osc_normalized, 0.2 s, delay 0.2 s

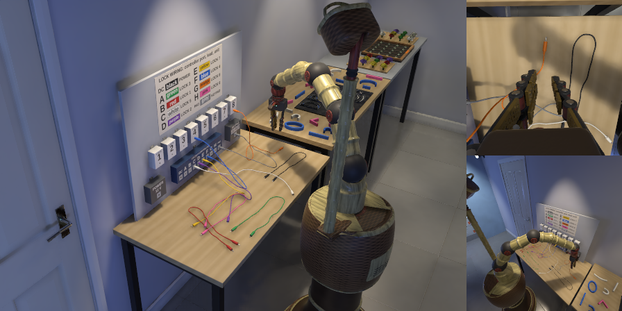R 700 -283 181, 3 -9 -100, -95 -30 0, 25. Base. Camera -832 1452 1453, 62 -57 -54, -67 -74 1

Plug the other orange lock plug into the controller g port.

[0.013, -0.053, -0.030, -0.013, -0.001, -0.036, 0.61, 0.000, 0.000, 0.000]
